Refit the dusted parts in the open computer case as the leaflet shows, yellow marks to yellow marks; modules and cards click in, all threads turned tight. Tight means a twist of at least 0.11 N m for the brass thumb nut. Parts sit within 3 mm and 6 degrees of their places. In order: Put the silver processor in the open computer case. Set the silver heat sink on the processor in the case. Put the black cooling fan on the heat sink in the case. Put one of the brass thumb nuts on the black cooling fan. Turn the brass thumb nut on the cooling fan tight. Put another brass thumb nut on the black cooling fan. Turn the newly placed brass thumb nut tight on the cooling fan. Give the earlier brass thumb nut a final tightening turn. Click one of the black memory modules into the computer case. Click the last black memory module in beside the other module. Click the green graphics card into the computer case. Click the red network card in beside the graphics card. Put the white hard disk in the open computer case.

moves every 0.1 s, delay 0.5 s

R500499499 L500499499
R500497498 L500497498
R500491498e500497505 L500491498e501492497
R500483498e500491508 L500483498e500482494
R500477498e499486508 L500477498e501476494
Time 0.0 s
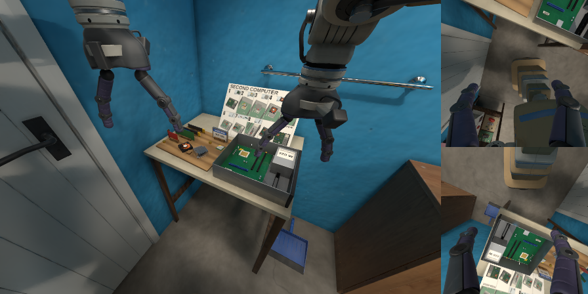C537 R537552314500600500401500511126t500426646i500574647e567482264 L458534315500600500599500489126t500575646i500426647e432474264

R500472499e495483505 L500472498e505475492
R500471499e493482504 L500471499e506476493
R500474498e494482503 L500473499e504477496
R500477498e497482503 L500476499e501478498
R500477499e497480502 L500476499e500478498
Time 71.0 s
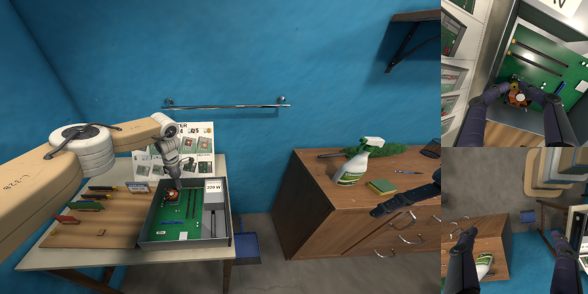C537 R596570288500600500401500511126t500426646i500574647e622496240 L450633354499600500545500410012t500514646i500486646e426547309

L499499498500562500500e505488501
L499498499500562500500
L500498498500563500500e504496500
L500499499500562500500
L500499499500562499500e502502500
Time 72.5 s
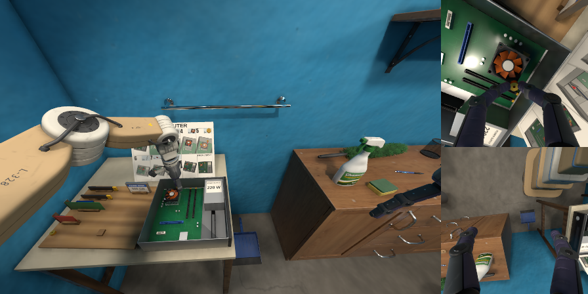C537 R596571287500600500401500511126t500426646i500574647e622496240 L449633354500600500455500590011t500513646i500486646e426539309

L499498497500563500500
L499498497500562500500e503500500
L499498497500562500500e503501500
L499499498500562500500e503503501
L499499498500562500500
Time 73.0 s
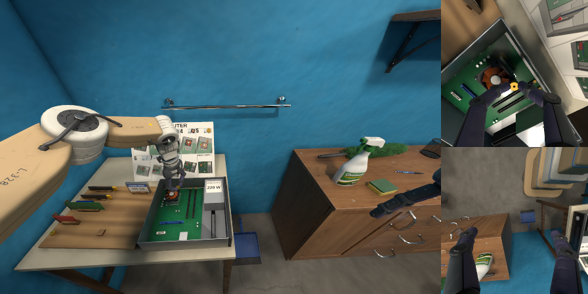C537 R596571287500600500401500511126t500426646i500574647e622496240 L450633354500600500560500580011t500513646i500486646e426538309

L499498498500559500500
L498498498500549500500
L498498498500536500500
L499499498500520500500
hold
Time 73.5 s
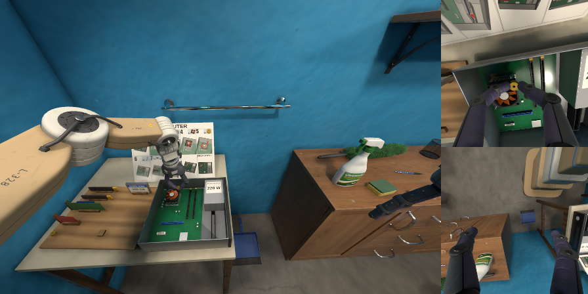C537 R596571287500600500401500511126t500426646i500574647e622496240 L450634354500600500598500481011t500513646i500486646e426539309

hold
hold
L498498499500502500500t500495498i500507498
L498498498500503500500t500499500i500501500
L498498498500501500500t500502500i500498500
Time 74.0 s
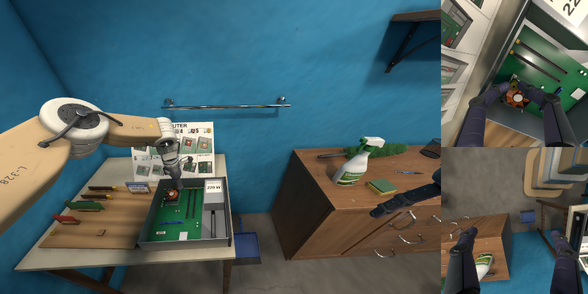C537 R596571287500600500401500511126t500426646i500574647e622496240 L450633353500600500557500418011t500512646i500485646e427534309

L499499499500496500500t500504500i500496500
L499499499500485500500t500504499i500496499
L499499499500474500500i500497500
L499499499500460500500t500503500i500499500
L499499498500449500500
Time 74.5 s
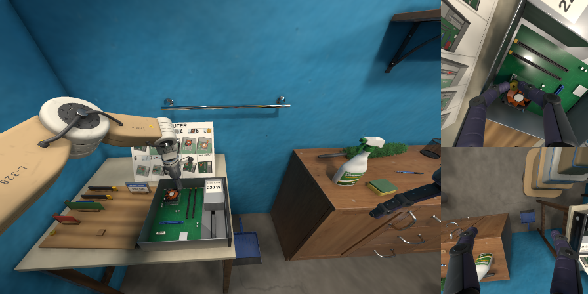C537 R596571287500600500401500511126t500426646i500574647e622496240 L450633353500600500555500416013t500513647i500484647e427534309

L499499498500443500500
L499499498500441500500
L499499498500442500500
L499499498500442500500
L499498498500442500500
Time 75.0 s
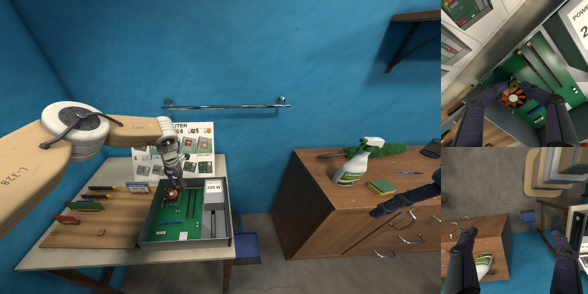C537 R596571288500600500401500511126t500426646i500574647e622496240 L450633354500600500585500448022t500518646i500480647e427536309

L499499498500441500500
L499499498500442500500
L499499498500441500500e503503500
L499499498500441500500
L499498499500442500500e505499501
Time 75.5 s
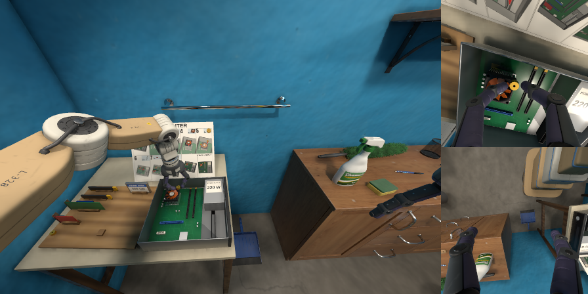C537 R596571287500600500401500511126t500426646i500574647e622496240 L450633354500600500588500548022t500519646i500481647e425542310

L499499498500443500500
L499498498500442500500e504499501
L499499498500441500500
L499498499500442500500e505499500
L499500498500441500500
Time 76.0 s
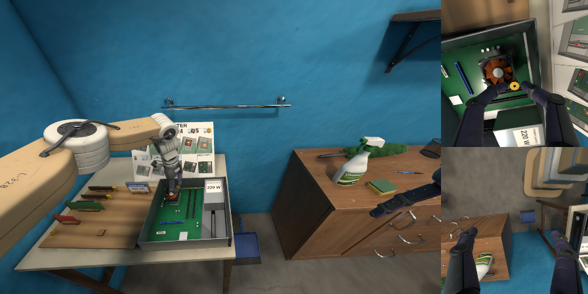C537 R596571287500600500401500511126t500426646i500574647e622496240 L450633354500600500502500600022t500519646i500481647e425545309

L499498498500442500500e503499500
L499499497500442500500e503499500
L499498498500442500500
L499499498500441500500e504502499
L498500498500442500500e503500499
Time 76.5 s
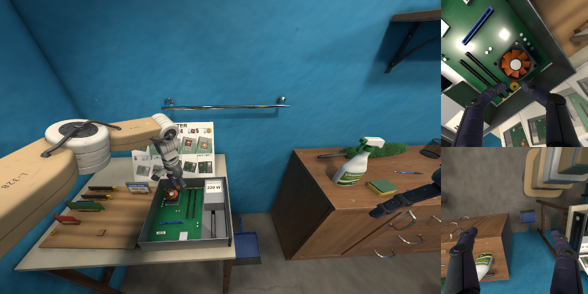C537 R596571287500600500401500511126t500426646i500574647e622496240 L450633354500600500414500552022t500519646i500481647e425545309

L499498499500441500500e503498499
L499498498500442499500e502500501
L499499498500442500500
L499498498501442500500e502501501
L499500497500442500500
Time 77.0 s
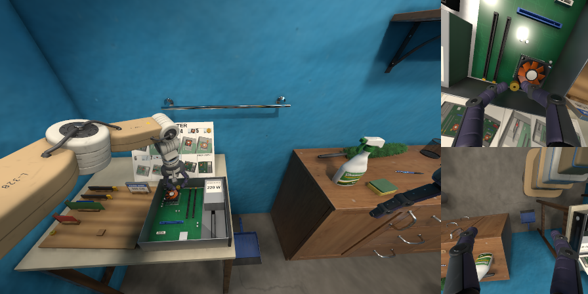C537 R596571287500600500401500511126t500426646i500574647e622496240 L450633354499600500412499452022t500519646i500481647e426545309

L499498499500444500500
L499499498500452500500
L499499498500465500500
L498499498500481500500
hold
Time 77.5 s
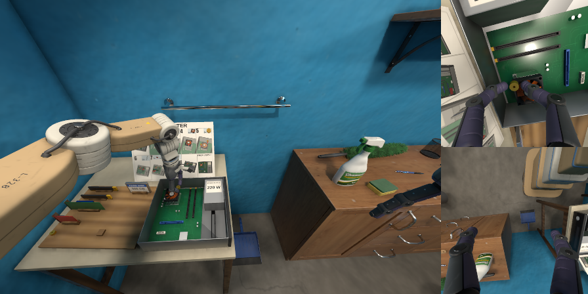C537 R596571287500600500401500511126t500426646i500574647e622496240 L450633354500600500497500400022t500519646i500481647e426545309

hold
hold
L499499498501498500500t500494500i500505500
L499499498501496500500
Lt500494500i500505500
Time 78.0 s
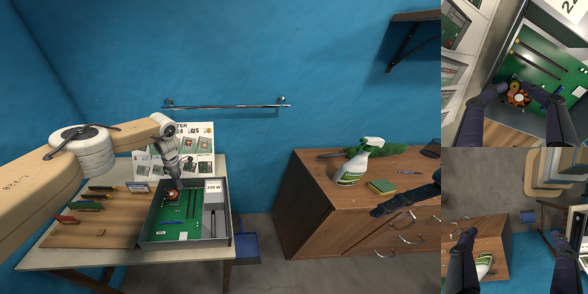C537 R596571287500600500401500511126t500426646i500574647e622496240 L450633354500600499557500418022t500519646i500481647e426547309

Lt500499500i500505500
L499498498500502500500i500502500
L499499498500506500500t500494498i500505498
L499499498500515500500t500490496i500510495
L499499498500525500500t500488495i500514494
L499498498500540500500i500514494
